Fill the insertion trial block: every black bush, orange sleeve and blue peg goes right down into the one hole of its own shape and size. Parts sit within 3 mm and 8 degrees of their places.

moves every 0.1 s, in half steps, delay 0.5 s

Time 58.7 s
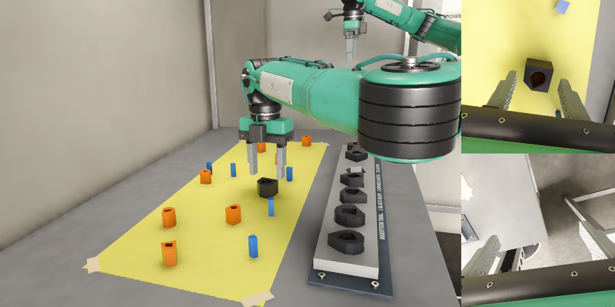C517 R609513575500600500544500590110e690489607 L517568436500600499581499442057e548516348

L502502498500500500460
L502498500500500500460
L502498500500500500460
L504494499500502500500
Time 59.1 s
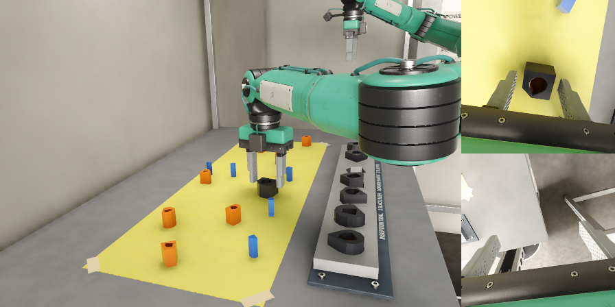C517 R608513575500600500544500590110e691489607 L517573436500600499581499442057e548517348

L513474502500506502500
L530454507500514502500
L564454515500534500500
L596464526500552498500
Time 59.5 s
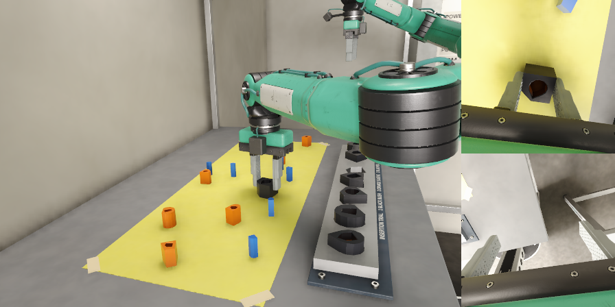C517 R608514575500600500544500590110e691489607 L517574436500600499581499442040e548518348

L613476531500560500500
L621484532500564500500e489494518
L623492532500566498500e484496527
L621496532500566498500e480502538
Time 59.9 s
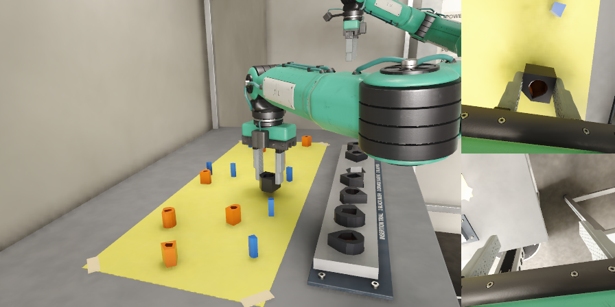C517 R608513575500600500544500590110e691489607 L520569436500600499578500438040e548516347

L619498530500564498500e478506546
L608502528500558498500e477508553
L583510522500544498500e480510550
L555516513500530500500e488512535
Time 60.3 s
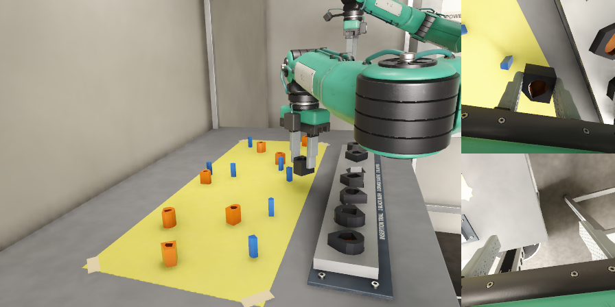C517 R609514575500600500544500590110e691489607 L542564442499600499546500411040e547515349

L527512505e494510515
Le497500505
L504500497500500498500
hold
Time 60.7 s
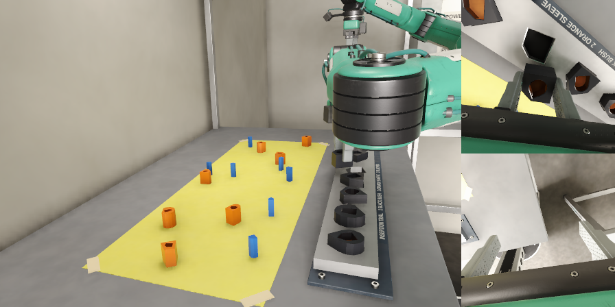C517 R609513575500600500544500590110e691488607 L566564449499600500502500400040e543515359

hold
L500504498
L500510500500502500500
L500514500
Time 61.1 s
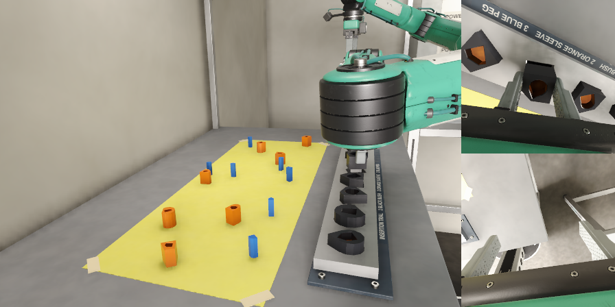C517 R608513575500600500544500590110e690489607 L573566451499600500489500401040e541517364

L500516498
L502518498
L502522498
L500514498
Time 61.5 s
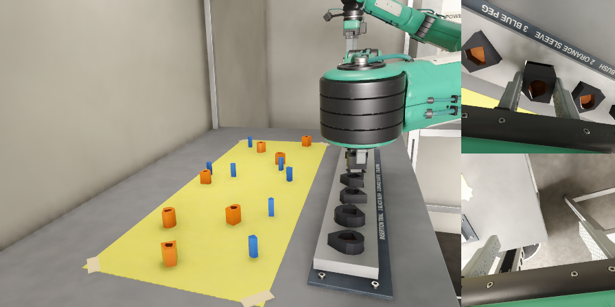C517 R609513575500600500544500590110e690489607 L573566451500600499488499401040e541517364

hold
hold
L502500500500500500510
hold
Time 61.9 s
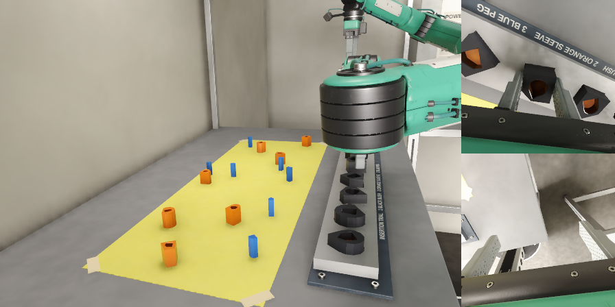C517 R609513575500600500544500590110e690489607 L573570451500600499488499401040e541519364

hold
hold
L500484498
L496460503
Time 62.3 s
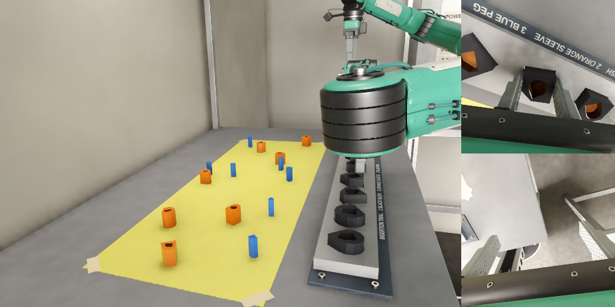C517 R609513575500600500544500590110e690489607 L573572451500600499488499401040e541520363

L477450518500504500500
L451458543500510500500
L426472564500512500488
L412484576502514500500
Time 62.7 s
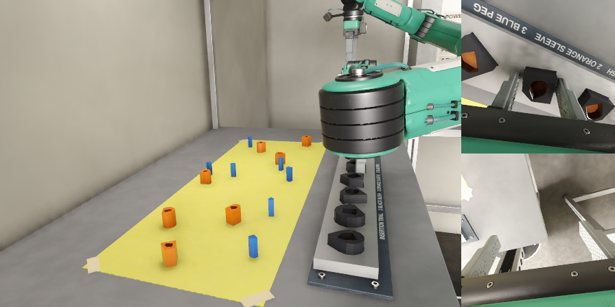C517 R608514575500600500544500590110e690489607 L573572451500600499488499401050e541520364

L404490581502516500500
L402492582502518502500e487492567
Re496498501 L406498579500516502500e490490571
L410508576501516504500e492500570
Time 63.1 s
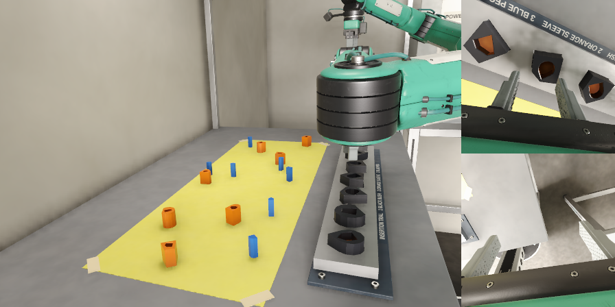C517 R609513575500600500544500590110e690489607 L568564455500600499484499401050e540516367

L426522564502512502500e495510564
L448530541502508502500
L473532519
hold
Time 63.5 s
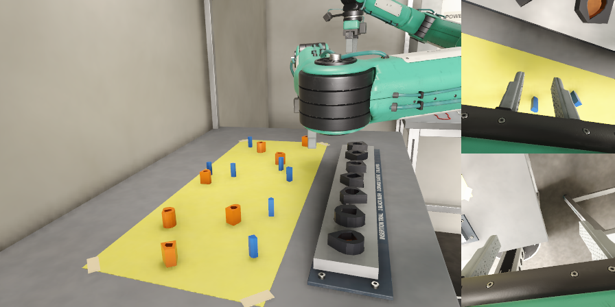C517 R608513575500600500544500590110e690489607 L548561472501600499473500404038e537515380

hold
hold
hold
L502514498500502500500
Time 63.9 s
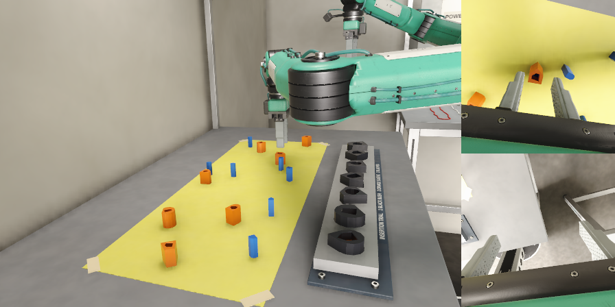C517 R608514575500600500544500590110e690489607 L533564485501600499465500406038e535515393

L501526496
L501530496
L499522496
L502514498
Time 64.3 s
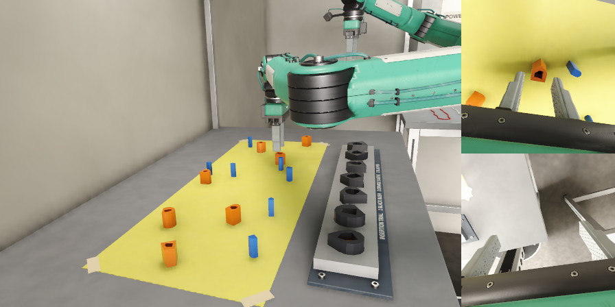C517 R609513575500600500544500590110e690489607 L531567487500600500464500407038e535516394

L502506498500502502462
hold
L502498498500500500500
hold
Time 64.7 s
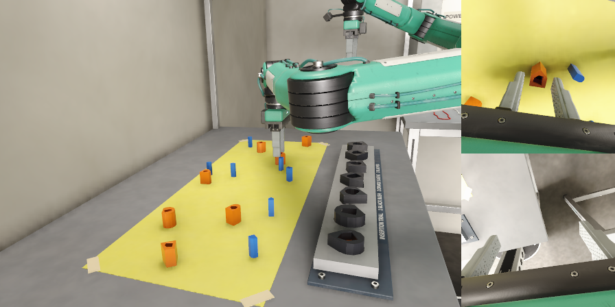C517 R609514575500600500544500590110e690489607 L531572487500600500463500407038e536519393

L500494498
L501464496500498500500
L502434489502492500500
L506420462502468500500
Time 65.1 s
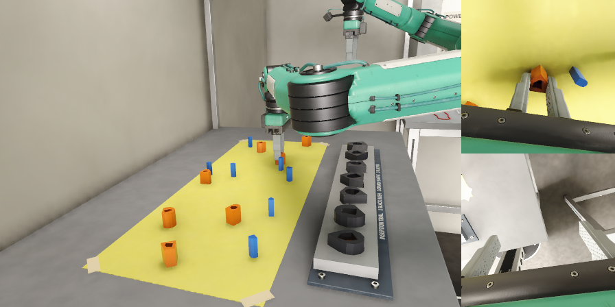C517 R609514575500600500544500590110e690489607 L531574487500600500462499407021e536520393

L509430432500442500500e502466443
L508454407500422500500
L510478393500410498500
L509494389500404498500
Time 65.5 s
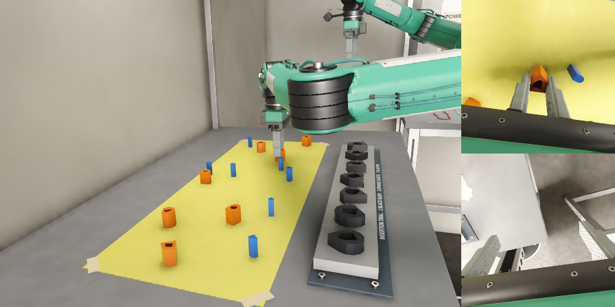C517 R608514575500600500544500590110e690489607 L531572486500600499463499407021e536519393

L511500387500402498500
L511502387500402498500e537496396
L511502387500402498500
L511502387498402498500
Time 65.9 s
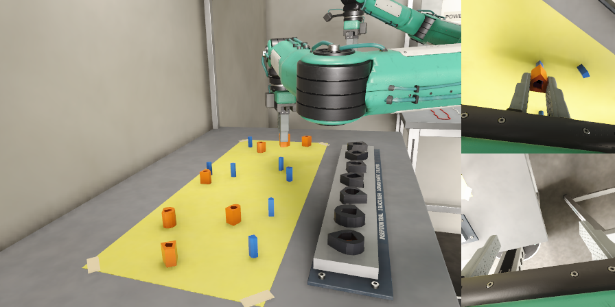C517 R609514575500600500544500590110e690490607 L532557472499600501508501400021e536512381

L511504388498404498500
L509500389500404498500
L511500388500404498500
L511500388500404498500e576490412
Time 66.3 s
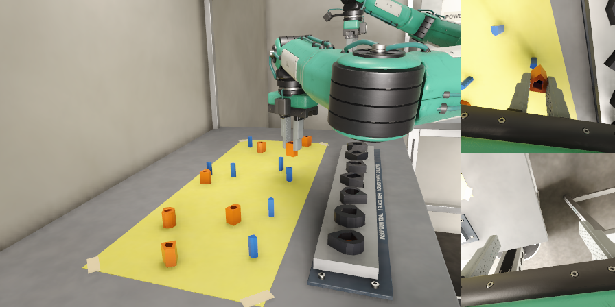C517 R608513575500600500544500590110e690490607 L534557448499600501572501430021e543513358

L511500388500404500500e583488417
L512500390500404500500e586488422
L512502390500404498500
L511500388500402498500
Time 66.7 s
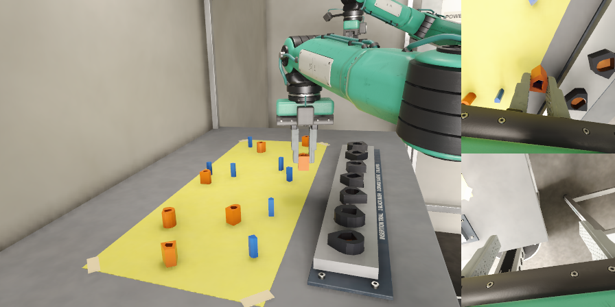C517 R608514575500600500544500590110e690489607 L536558425500600500600500494021e555512337

L512502390498404500500
L510504395498408500500
L510506403500414500500
L507512424500432500500
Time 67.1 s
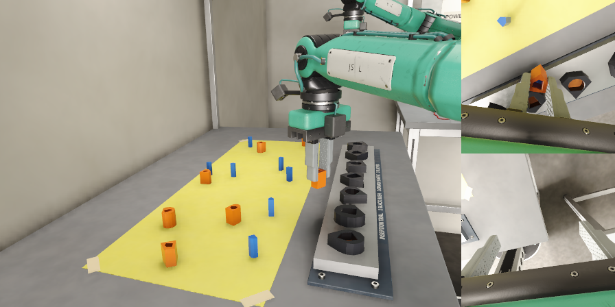C517 R609513575500600500544500590110e690489607 L538558402500600500580500560021e573510318

L505518448500454500500
L504514475498478500500e515506493
Le502508500
L502498500500500500500
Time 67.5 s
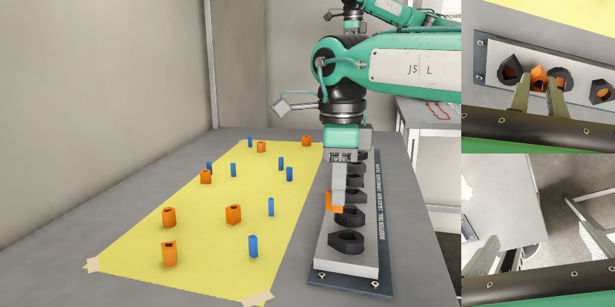C517 R609513575500600500544500590110e690489607 L540559379500600500523500597021e594508305

hold
hold
L502500502
L502506502500502500500
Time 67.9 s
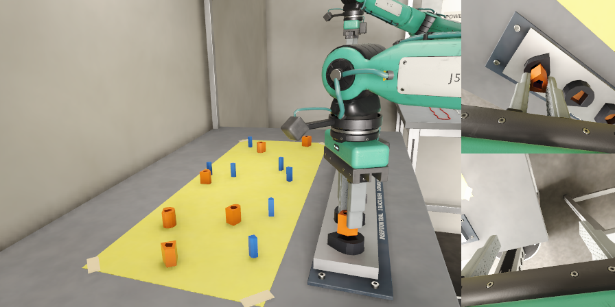C517 R608513575500600500544500590110e690489607 L541562369500600500494500600021e604507301

L502510500
L502514500
L502518500
L502520500
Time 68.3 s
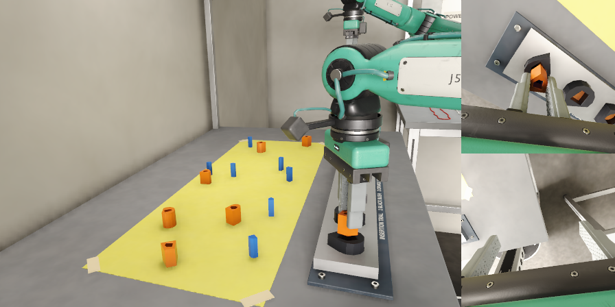C517 R608513575500600500544500590110e690489607 L541562369501600500494500600021e604507301

L502512500
L502504500
hold
hold
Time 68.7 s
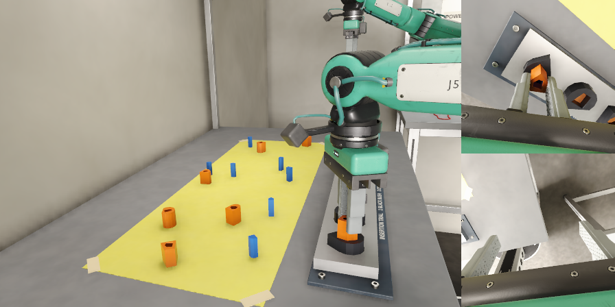C517 R608513575500600500544500590110e690489607 L541565369501600500495500600021e604507301

L502500500500500500510
hold
hold
hold
L496486501
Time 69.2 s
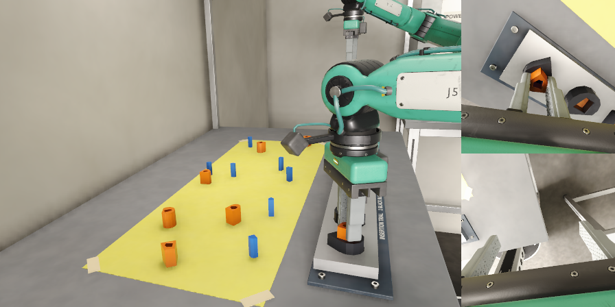C517 R608513575500600500544500590110e690489607 L541567369501600500495500600021e604507301

L486466500
L460458503500498500500
L424468505500494500500
L394482506500492500508
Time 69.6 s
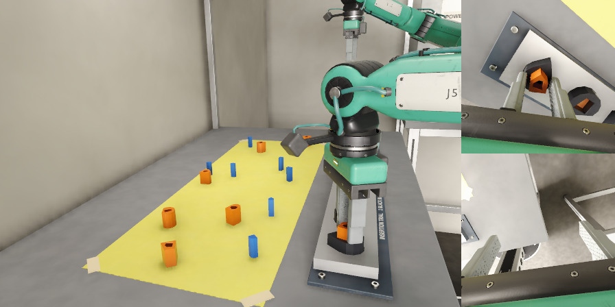C517 R608513575500600500544500590110e690489607 L541568369501600500495500600031e604507301

L383496506500490500500
L381502506498490500500
L381506506498490502500
L379508507500492502500
